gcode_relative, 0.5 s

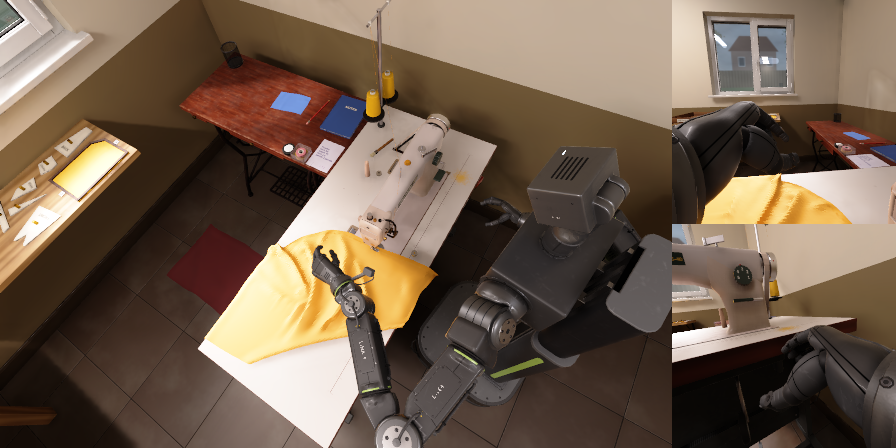R 250 -253 735, 70 49 -53, 70 -62 36, 64, tips 13 1 105, 17 78 105, 3 77 106, -11 78 102, -23 79 90. L 499 285 1015, 60 -56 -57, -80 -37 -48, 10, tips 13 -24 104, 12 -56 105, 6 -36 63, -8 -34 55, -18 -33 50. Base. Camera 122 494 1945, 39 -27 -88, -74 -66 -12

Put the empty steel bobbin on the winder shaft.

T1 G91 G1 X-0.3 Y0.3 Z0.2
T2 G91 G1 X-0.2 Y0.5 Z-0.1
M100 (base) 7.0 59.3 -13.6
